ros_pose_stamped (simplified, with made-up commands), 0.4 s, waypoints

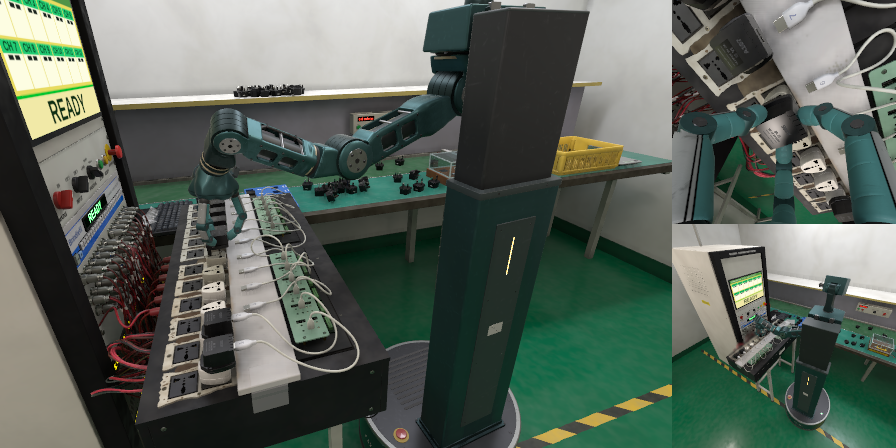R 65 616 200, 1 8 -100, -90 -43 -4, 35, tips 0 -28 151, 21 12 151, -22 13 151. Base. Camera -689 645 540, 84 -35 -41, -39 -92 -2
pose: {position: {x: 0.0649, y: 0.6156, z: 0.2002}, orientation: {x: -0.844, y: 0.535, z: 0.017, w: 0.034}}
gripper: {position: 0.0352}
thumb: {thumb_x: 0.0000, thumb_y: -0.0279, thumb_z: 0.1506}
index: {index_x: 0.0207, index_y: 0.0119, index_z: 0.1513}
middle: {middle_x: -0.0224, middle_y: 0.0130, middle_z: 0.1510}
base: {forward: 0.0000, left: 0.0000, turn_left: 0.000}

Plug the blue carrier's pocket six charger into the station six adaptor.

pose: {position: {x: 0.0652, y: 0.6158, z: 0.1920}, orientation: {x: -0.842, y: 0.539, z: 0.016, w: 0.030}}
gripper: {position: 0.0203}
thumb: {thumb_x: -0.0010, thumb_y: 0.0006, thumb_z: 0.1357}
index: {index_x: -0.0013, index_y: -0.0031, index_z: 0.1393}
middle: {middle_x: 0.0076, middle_y: -0.0150, middle_z: 0.1250}
base: {forward: -0.0005, left: 0.0000, turn_left: 0.000}
